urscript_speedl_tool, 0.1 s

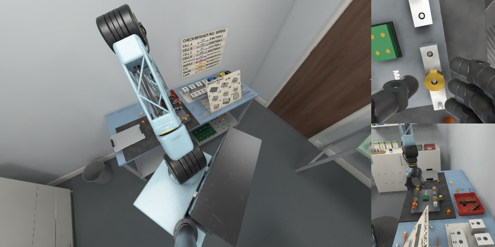R -130 873 623, 1 100 0, 29 0 -96, 37, tips 0 -31 176, 30 28 178, 0 29 178, -30 28 178. Base. Camera 968, 0 82 57, 100 0 0

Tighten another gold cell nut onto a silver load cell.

speedl(in_tool([-0.005, 0.001, -0.003, 0.01, 0.00, -2.04]), a=5)
rq_move(194)
set_thumb([0.000, 0.000, 0.000])
set_index([0.000, 0.000, 0.000])
set_middle([0.000, 0.000, 0.000])
set_ring([0.000, 0.000, 0.000])
set_base([0.000, 0.000, 0.00])
